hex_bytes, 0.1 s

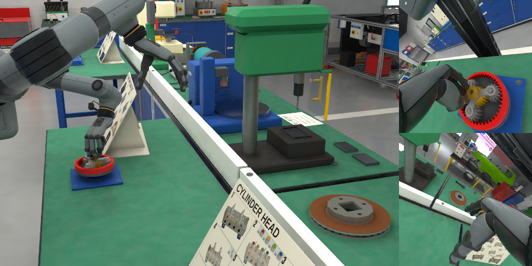R -106 304 1220, 0 100 0, 100 0 2, 96, tips 17 -13 122, 29 106 123, 6 107 125, -18 107 121. L -377 643 1551, 6 100 -4, 37 2 93, 1, tips 11 -42 120, 25 -67 125, 6 -53 120, -14 -43 56. Base. Camera 1559, 0 34 94, 100 1 0

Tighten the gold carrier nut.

800800800800800800000800800800800800800800800800800800800800800800800800800FFF8097F27FB8008008008008008008008008008018007FD
